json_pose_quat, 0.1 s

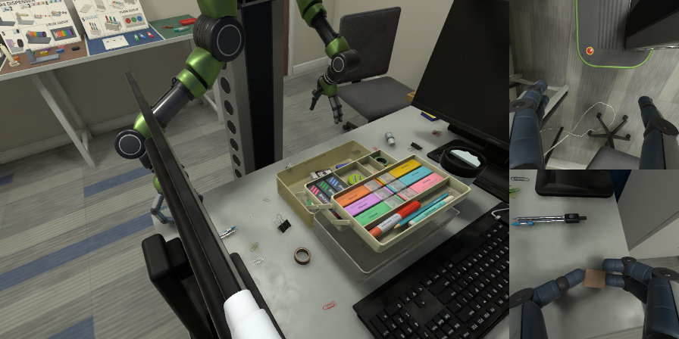R 217 -524 765, 59 -28 -76, -22 -96 18, 23, tips 0 -20 128, 12 19 130, -12 21 130. L 97 208 733, 5 -3 -100, -100 6 -5, 126, tips 0 75 145, 12 -74 147, -12 -74 147. Base. Camera 689 -607 1328, -60 43 -68, 63 77 -6
{"right": {"position": [0.217, -0.524, 0.765], "rotation": [0.122, 0.935, -0.074, 0.324], "gripper": 0.023, "thumb": [0.000, -0.020, 0.128], "index": [0.012, 0.019, 0.130], "middle": [-0.012, 0.021, 0.130]}, "left": {"position": [0.097, 0.208, 0.733], "rotation": [0.011, -0.685, 0.728, -0.027], "gripper": 0.126, "thumb": [0.000, 0.075, 0.145], "index": [0.012, -0.074, 0.147], "middle": [-0.012, -0.074, 0.147]}, "base": [0.000, 0.000, 0.000]}

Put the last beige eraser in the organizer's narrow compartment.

{"right": {"position": [0.211, -0.479, 0.790], "rotation": [0.091, 0.941, -0.085, 0.315], "gripper": 0.020, "thumb": [0.000, -0.019, 0.128], "index": [0.012, 0.018, 0.130], "middle": [-0.012, 0.020, 0.130]}}
